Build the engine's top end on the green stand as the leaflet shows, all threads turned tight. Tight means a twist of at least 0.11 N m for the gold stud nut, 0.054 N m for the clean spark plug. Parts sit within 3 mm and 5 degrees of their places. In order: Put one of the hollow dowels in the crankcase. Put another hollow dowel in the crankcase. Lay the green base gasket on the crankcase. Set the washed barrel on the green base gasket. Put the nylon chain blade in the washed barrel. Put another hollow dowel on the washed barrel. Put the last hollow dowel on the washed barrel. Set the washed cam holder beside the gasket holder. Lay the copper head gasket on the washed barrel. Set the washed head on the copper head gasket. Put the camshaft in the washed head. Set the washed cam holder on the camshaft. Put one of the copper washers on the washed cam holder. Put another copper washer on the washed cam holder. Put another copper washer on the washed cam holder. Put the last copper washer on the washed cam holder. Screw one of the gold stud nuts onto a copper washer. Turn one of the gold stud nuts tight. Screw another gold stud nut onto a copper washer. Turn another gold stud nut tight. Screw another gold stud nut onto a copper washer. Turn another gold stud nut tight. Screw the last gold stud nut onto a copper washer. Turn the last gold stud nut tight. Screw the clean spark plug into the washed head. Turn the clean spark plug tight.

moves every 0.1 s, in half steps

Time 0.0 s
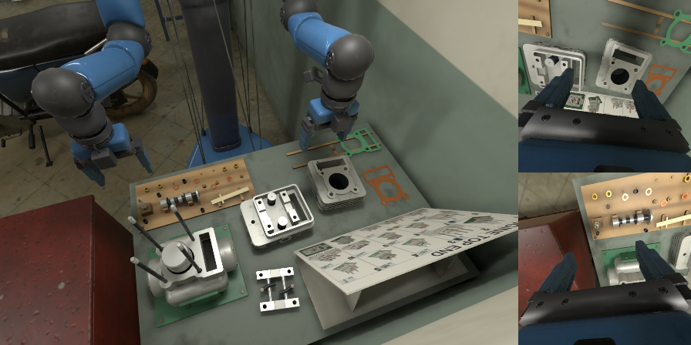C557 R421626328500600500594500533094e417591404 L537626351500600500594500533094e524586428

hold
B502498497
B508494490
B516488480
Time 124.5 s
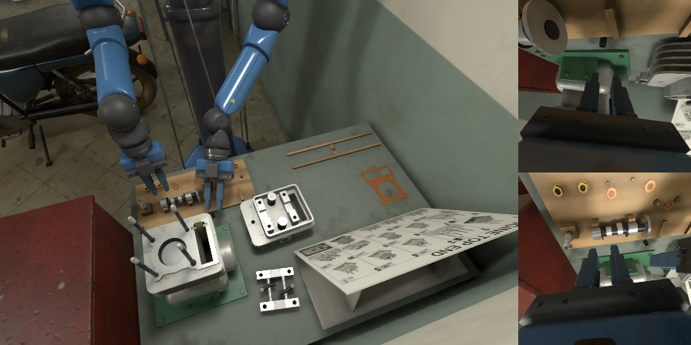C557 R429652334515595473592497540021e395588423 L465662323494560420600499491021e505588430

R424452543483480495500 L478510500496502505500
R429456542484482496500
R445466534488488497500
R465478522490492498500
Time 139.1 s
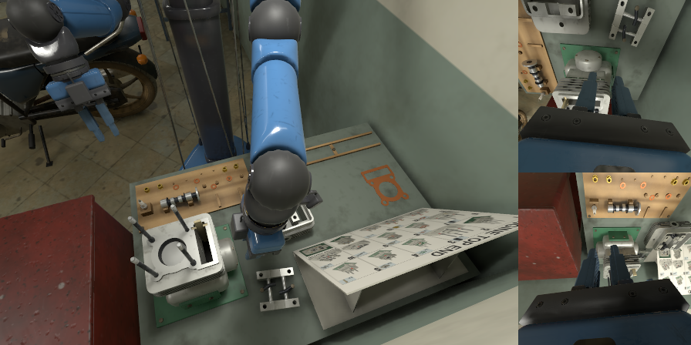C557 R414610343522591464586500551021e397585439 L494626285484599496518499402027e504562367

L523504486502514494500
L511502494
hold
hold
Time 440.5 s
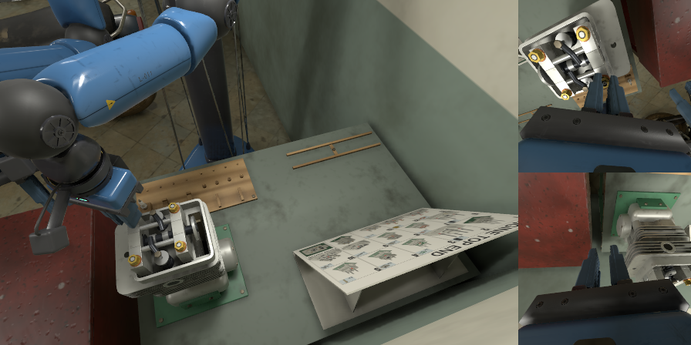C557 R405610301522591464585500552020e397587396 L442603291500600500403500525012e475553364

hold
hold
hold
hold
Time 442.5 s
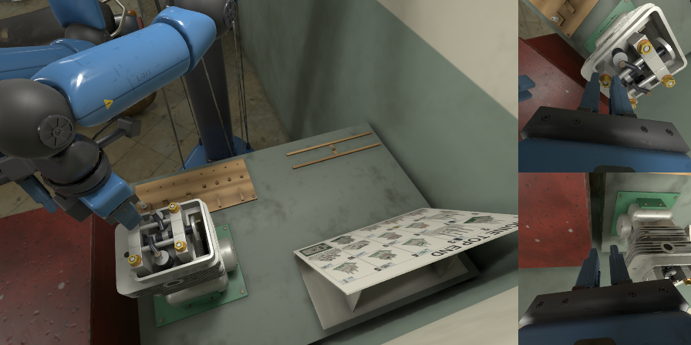C557 R405610301522591464585500552020e397587396 L441603291500600499586500449019e475553364

L502500501500396500500
L502498501500394500500
L500500500500396500500
L499500502502396501500
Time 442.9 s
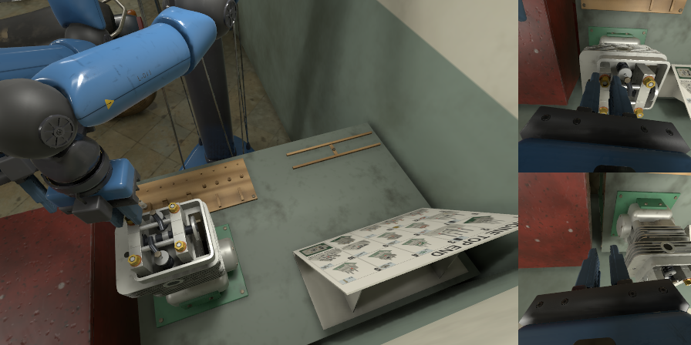C557 R405610301522591464585500552020e397587396 L442603291500600500599500517019e475553364

L499498502499396502500
L500498500499394502500
L500500500500394500500
L500500500500396500500
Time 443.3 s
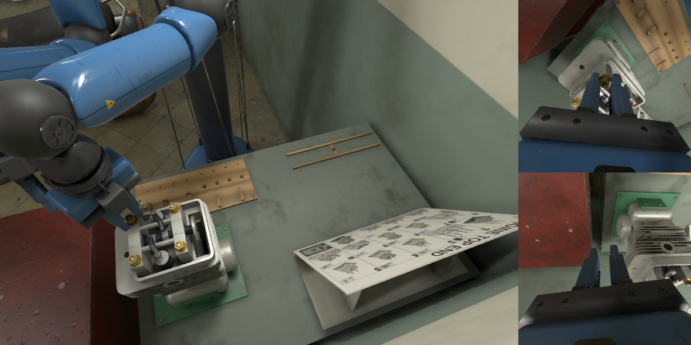C557 R405610301522591464585500552020e397587396 L442603291500600500556500583019e475553364

L500500500500396500500
L500500500500396500500
L500498500500420500500
L500498500499462502500
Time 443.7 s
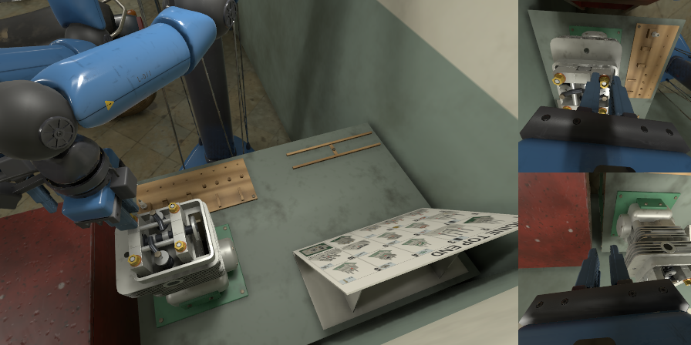C557 R405610301522591464585500552020e397587396 L442603291500600500477500597019e475552364

hold
L501500503500500500500
L499500502
L500500500500500500489
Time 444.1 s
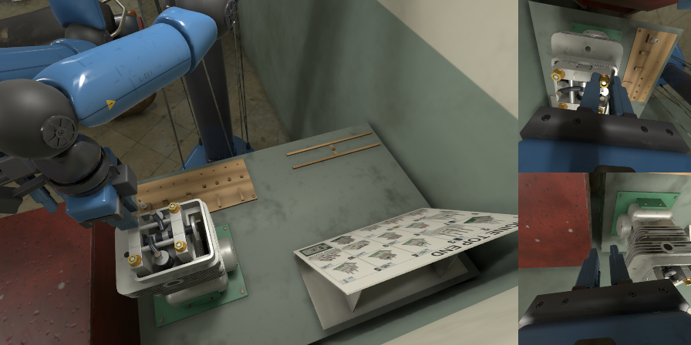C557 R405610301522591464585500552020e397587396 L442603291500600500473500596019e475553364

hold
hold
hold
hold
hold
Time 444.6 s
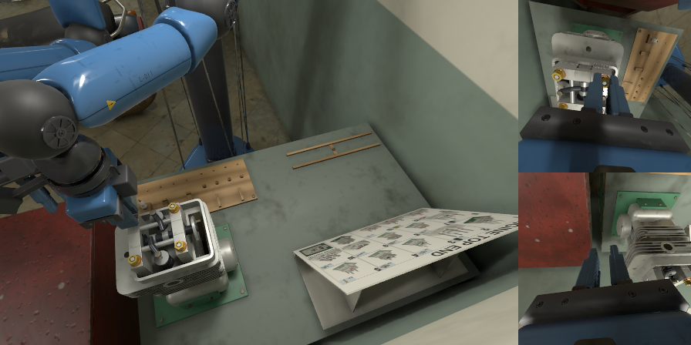C557 R405610301522591464585500552020e397587396 L442603291499600500473500596012e475553364

L499500502500524500500
L499500502500568500495
L499500502500596500500
L499500502500604500500
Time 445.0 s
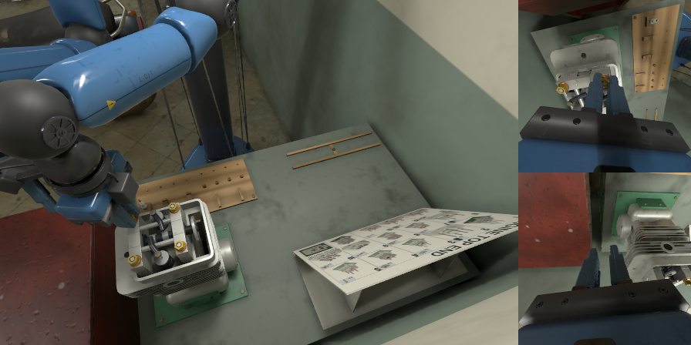C557 R405610301522591464585500552020e397587396 L442603291499600500516500599012e475553364

L500500500500604500500
L500500500500604500500
L500500500498604499500
L500500500498604499500
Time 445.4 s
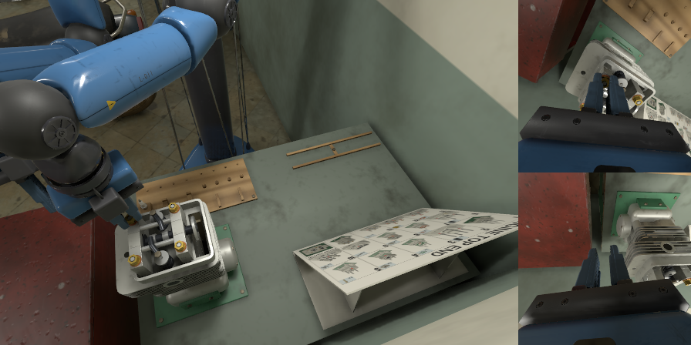C557 R405610301522591464585500552020e397587396 L442603291500600500582500557012e475553364

L500500500500606500500
L498500499500606500500
L498500499500604500500
L498500499498604499500
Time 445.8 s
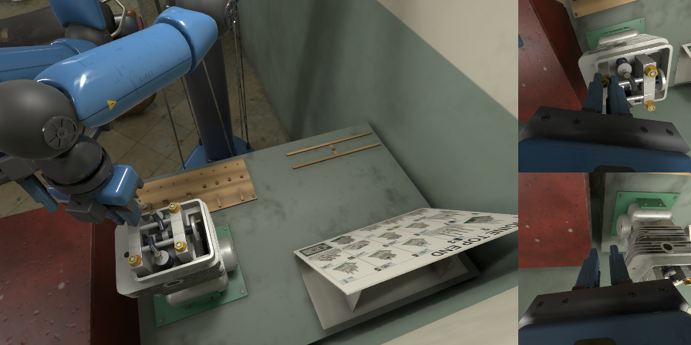C557 R405610301522591464585500552020e397587396 L442603291500600500598500480012e475553364

L498500499498606499500
L498500499500606500500
L498500499500604500500
L498500499498604499500
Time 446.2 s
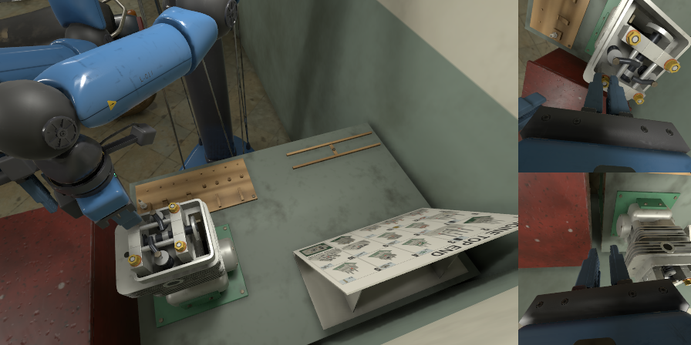C557 R405610301522591464585500552020e397587396 L442603291500600500554500416012e475553364

L497500501498606499500
L497500501500606500500
L497500501500604500500
L497500501500604500500
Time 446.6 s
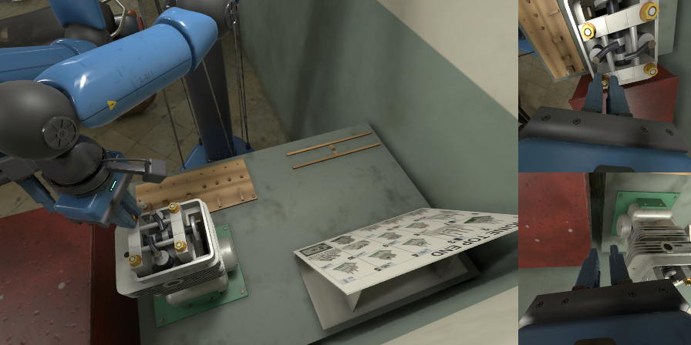C557 R405610301522591464585500552020e397587396 L442603291500600500486500401012e475553364

L497500501500604500500
L497500501500604500500
L497500501500606500500
L497500503500606500500
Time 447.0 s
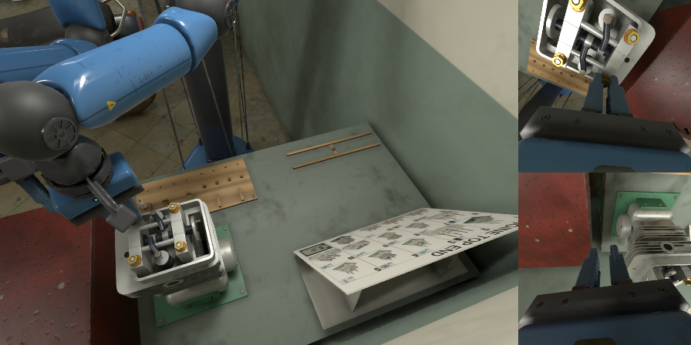C557 R405610301522591464585500552020e397587396 L442603291500600500413500450012e475553363

L497500503500604500500
L497500503500604500500
L497500503500582500500
L498500504500538500500
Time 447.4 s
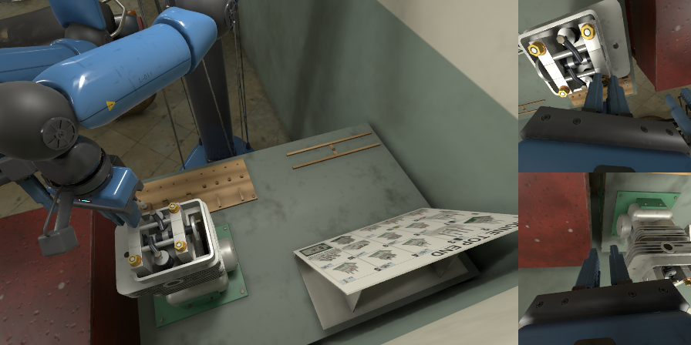C557 R405610301522591464585500552020e397587396 L442604291500600500402500521012e475553364

L499500502500510500500
hold
hold
L498500504500498500510
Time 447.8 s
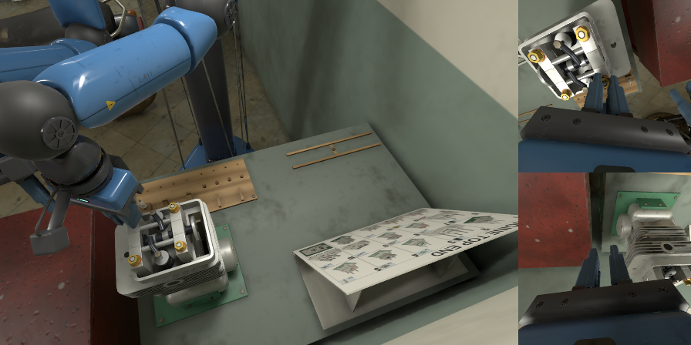C557 R405610301522591464585500552020e397587396 L442604291500600500403500525012e475553364

L498500504500498500507
hold
hold
hold
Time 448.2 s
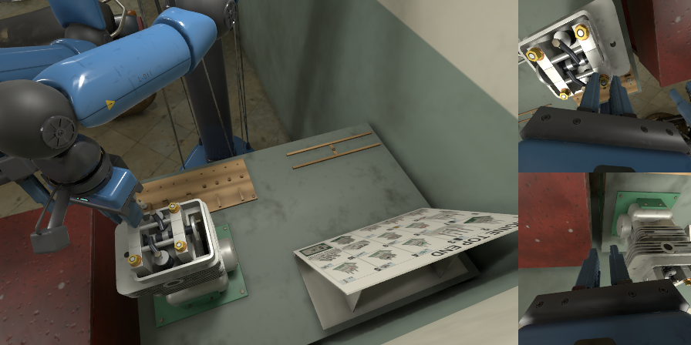C557 R405610301522591464585500552020e397587396 L441604291500600500403500525019e475553364

hold
L501500498500476500500
L501500498500434500500
L500498500499406502500
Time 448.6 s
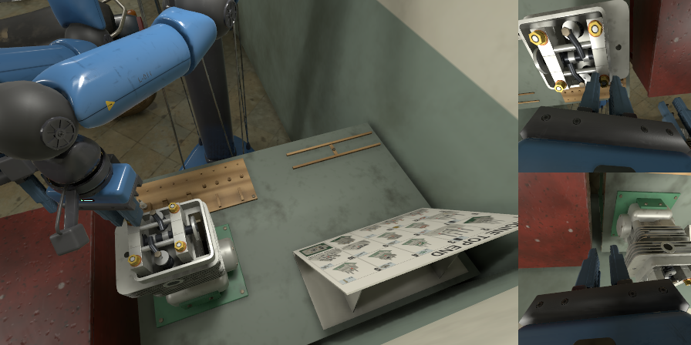C557 R405610301522591464585500552020e397587396 L442604291500600500400500491019e475553364

L500498500499396502500
L502500501500394500500
L499500502502396501500
L499500502502396501500
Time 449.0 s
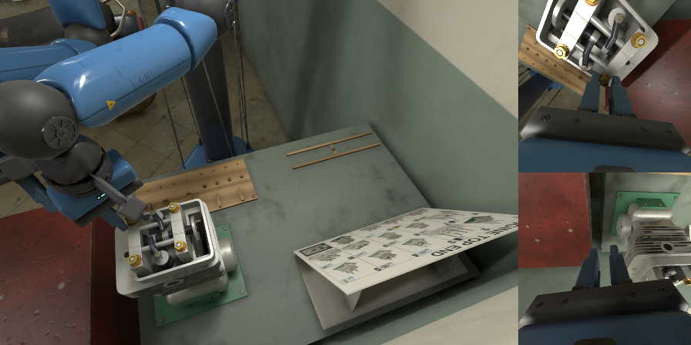C557 R405610301522591464585500552020e397587396 L442604291500600500430499429019e475553364

L500498500500394500500
L500498500500394500500
L500500500500396500500
L500500500500396500500
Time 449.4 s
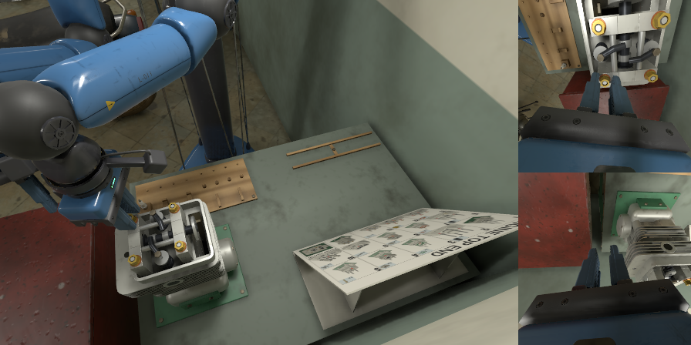C557 R405610301522591464585500552020e397587396 L442604291500600500512500401019e475553364

L500498500500396500500
L500498500500396500500
L502500501500396500500
L502500501500394500500
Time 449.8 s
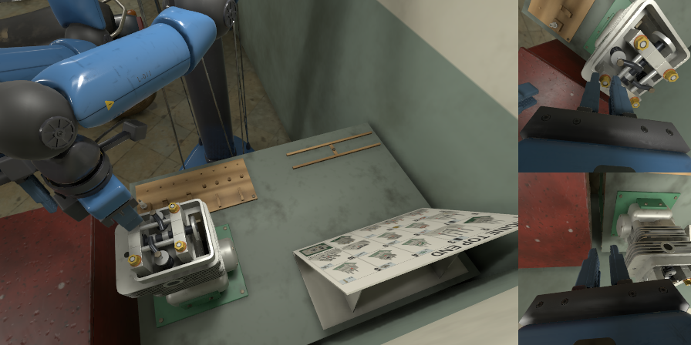C557 R405610301522591464585500552020e397587396 L442604291500600500574500432019e475553364

L500500500499394502500
L499498502499396502500
L499500502500396500500
L500500500502396501500
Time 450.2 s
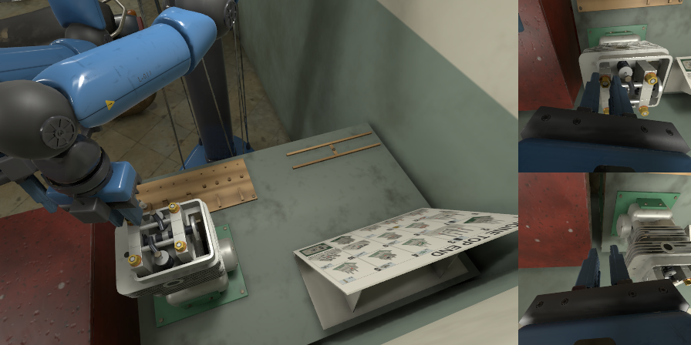C557 R405610301522591464585500552020e397587396 L442604291500600500599500516019e475553364

L500500500502394501500
L500498500500394500500
L500498500500396500500
L500500500500396500500
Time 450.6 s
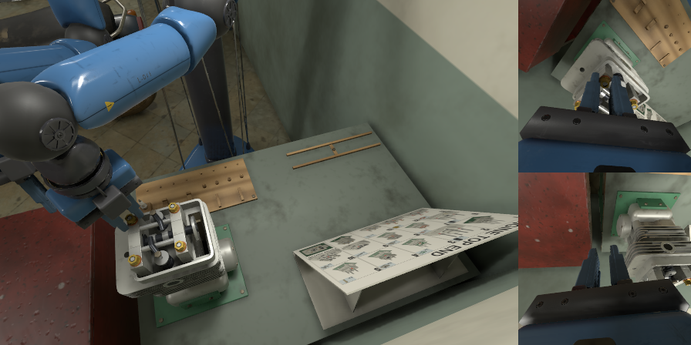C557 R405610301522591464585500552020e397587396 L442604291500600500556500583019e475552363

L500500500500396500500
L499498502500396500500
L499498502500396500500
L500500500500418500500
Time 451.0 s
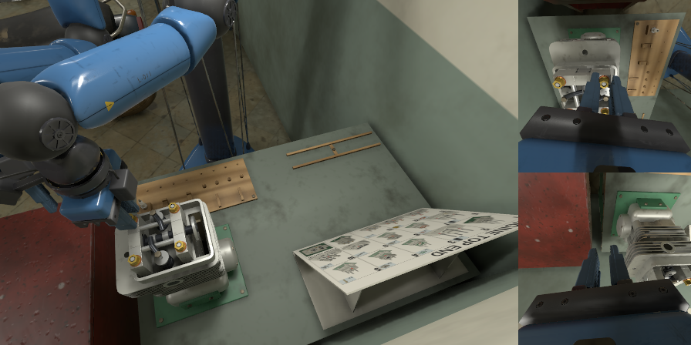C557 R405610301522591464585500552020e397587396 L441604291500600501482499598019e475552363

L500500500498462499500
hold
L502500501500500500500
hold
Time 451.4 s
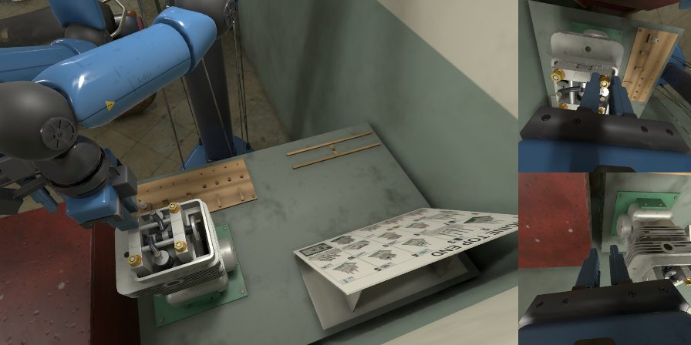C557 R405610301522591464585500552020e397587396 L442604291500600500473500596019e475553364

L500498500500500500489
hold
hold
hold
hold
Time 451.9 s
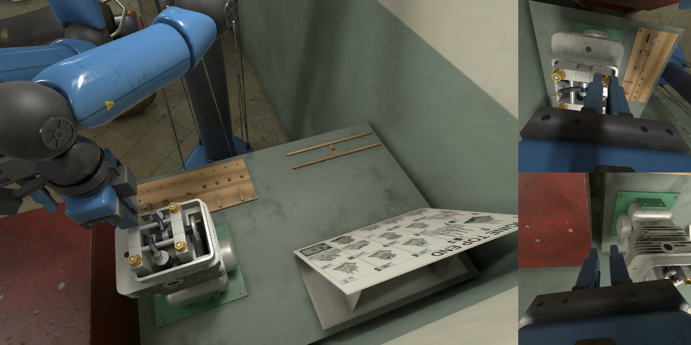C557 R405610301522591464585500552020e397587396 L442604291500600500473500596012e475552364

hold
L499500502500524500500
L499500502500568500495
L499500502500596500500
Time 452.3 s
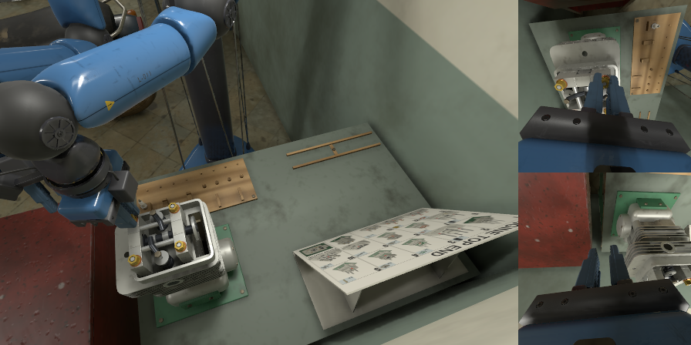C557 R405610301522591464585500552020e397587396 L442604291500600500507500600012e475553364

L499500502500602500500
L500500500500604500500
L500500500500606500500
L500500500500606500500
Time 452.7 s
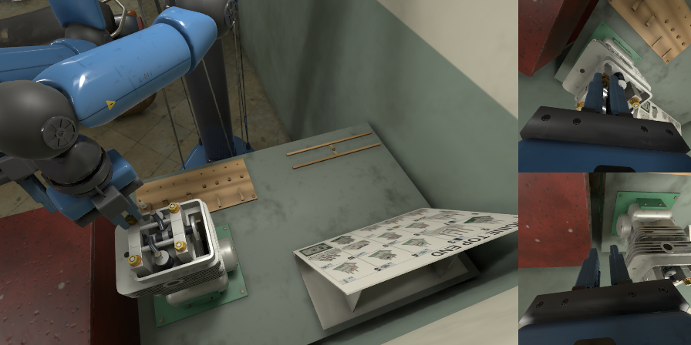C557 R405610301522591464585500552020e397587396 L442604291500600500576500565012e475553364

L500500500500604500500
L500500500500604500500
L498500499500606500500
L498500499500606500500
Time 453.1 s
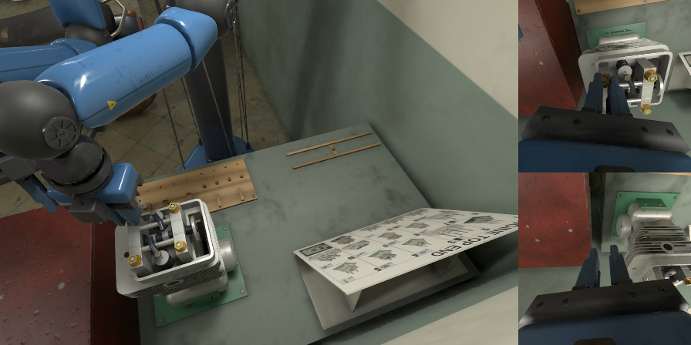C557 R405610301522591464585500552020e397587396 L442604291500600500599500490012e475553364

L498500499500604500500
L498500499498604499500
L498500499498604499500
L498500499500606500500
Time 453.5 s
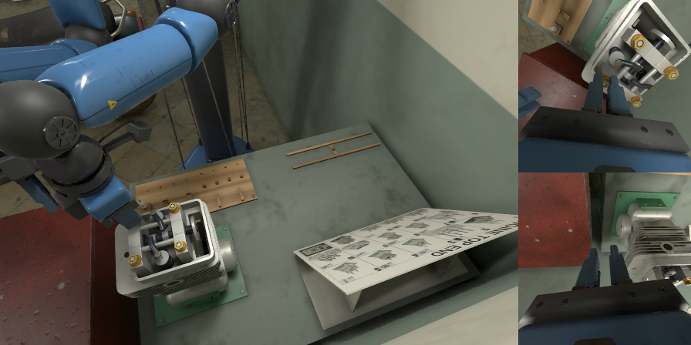C557 R405610301522591464585500552020e397587396 L442604291500600500570500428012e475553364

L498500499500606500500
L496500500500604500500
L496500500500604500500
L496500500500606500500
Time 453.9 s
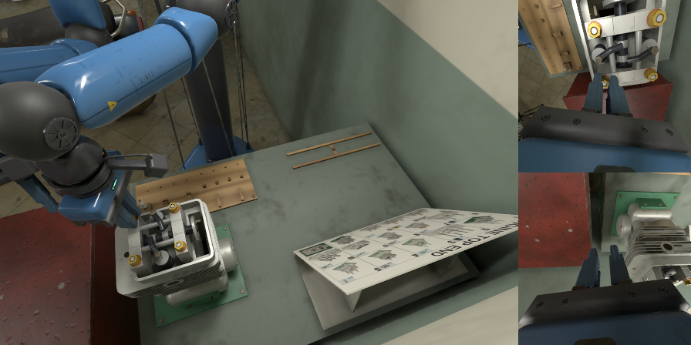C557 R405610301522591464585500552020e397587396 L442604291500600500496500400012e475553364

L496500500500606500500
L497500501500606500500
L497500501500604500500
L497500503500604500500
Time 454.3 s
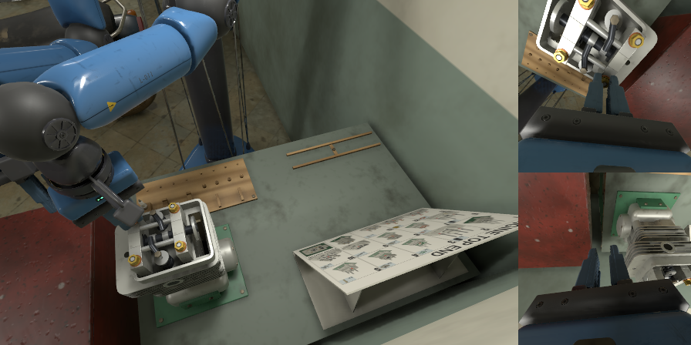C557 R405610301522591464585500552020e397587396 L442604291500600500419500441012e475553364

L497500503500606500500
L497500503500606500500
L497500503500604500500
L497500503500580500500
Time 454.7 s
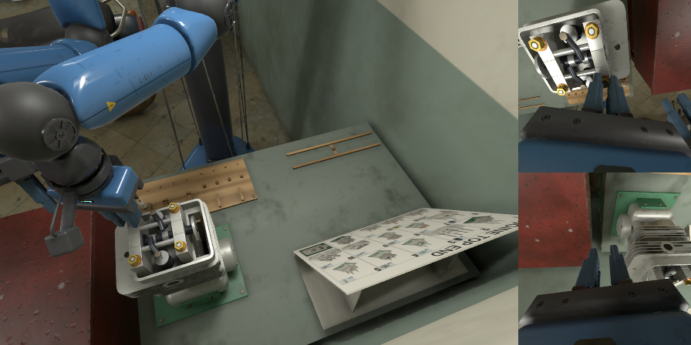C557 R405610301522591464585500552020e397587396 L442604291500600500401500515012e475553364

L498500504500538500500
hold
hold
L498500504500500500510
L498500504500500500507
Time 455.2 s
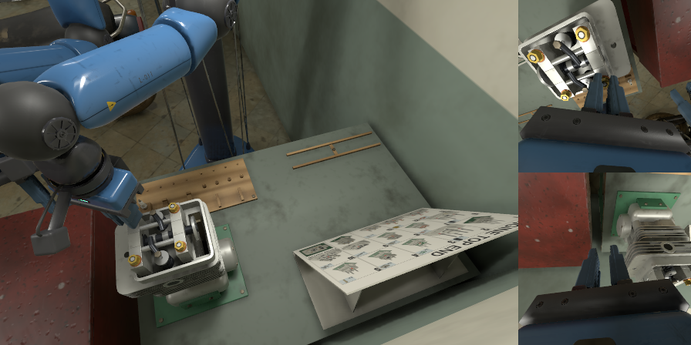C557 R405610301522591464585500552020e397587396 L442604291500600499403500525012e475553364

hold
hold
L500500500500492500500
L500500500500454500500
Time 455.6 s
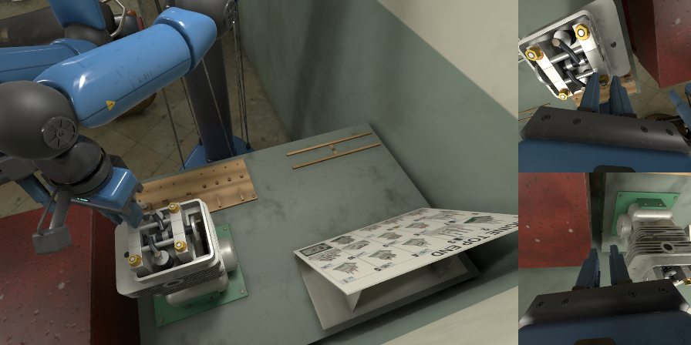C557 R405610301522591464585500552020e397587396 L441604291500600499402500518019e475553364

L500500500502414501500
L502498501500398500500
L503498499500396500500
L500498500499396502500
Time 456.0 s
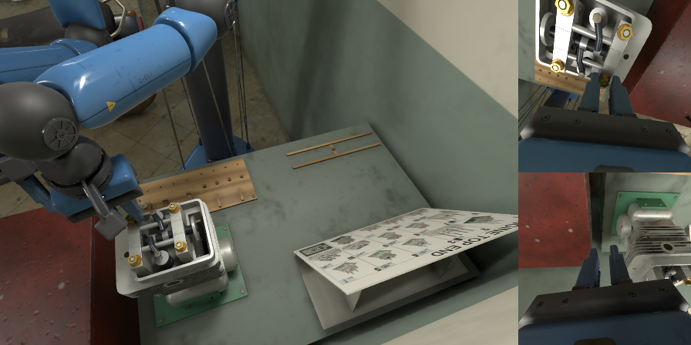C557 R405610301522591464585500552020e397587396 L442604291500600500412500453019e475553364

L500498500500396500500
L499500502500396500500
L500500500500394500500
L500500500500394500500
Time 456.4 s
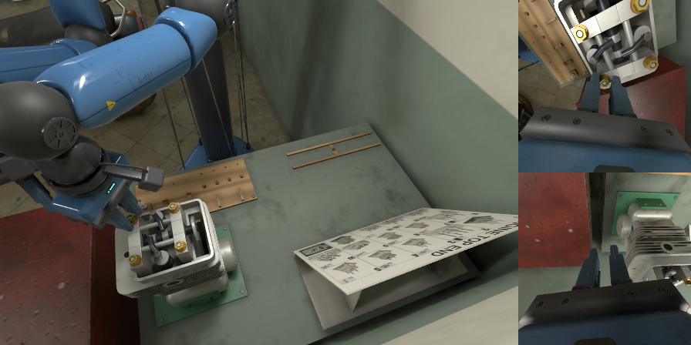C557 R405610301522591464585500552020e397587396 L442604291500600500483500402019e475553364

L502498501500396500500
L502498501500396500500
L500500500500394500500
L500500500499396502500
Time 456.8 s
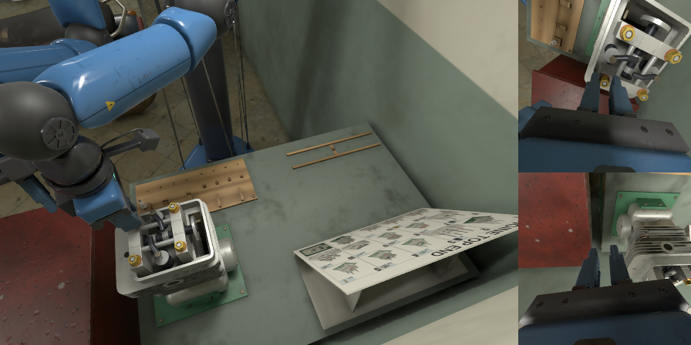C557 R405610301522591464585500552020e397587396 L442604291500600500559499419019e475553364

L500498500499396502500
L502498501502394501500
L500500500502394501500
L500500500500396500500
